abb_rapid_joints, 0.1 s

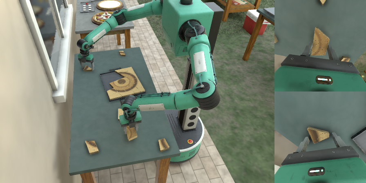R joints 68 28 -87 61 -104 74 153, 716 -237 27, 0 0 -100, -88 48 0, 83. L joints 68 76 -95 104 78 -66 -53, 482 479 67, 1 0 -100, -100 -10 -1, 53. Torso joints 775. Base. Camera 577 1218 1039, -13 -73 -67, -98 19 -1
T_ROB_R: MoveAbsJ [68.2,28.2,-87.0,60.8,-103.6,74.0,152.6], vmax, fine, tool0;
T_ROB_R: g_MoveTo 83.2;
T_ROB_L: MoveAbsJ [68.2,76.0,-94.8,104.0,77.6,-65.9,-53.5], vmax, fine, tool0;
T_ROB_L: g_MoveTo 53.4;
Set_torso [775.1];
Set_base [0.0,0.0,0.0];

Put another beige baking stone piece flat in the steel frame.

T_ROB_R: MoveAbsJ [68.2,28.2,-87.0,60.9,-103.6,74.1,152.7], vmax, fine, tool0;
T_ROB_L: MoveAbsJ [69.8,70.8,-96.1,108.8,74.8,-68.6,-30.1], vmax, fine, tool0;
T_ROB_L: g_MoveTo 43.4;
Set_torso [774.0];
Set_base [0.2,0.2,0.0];
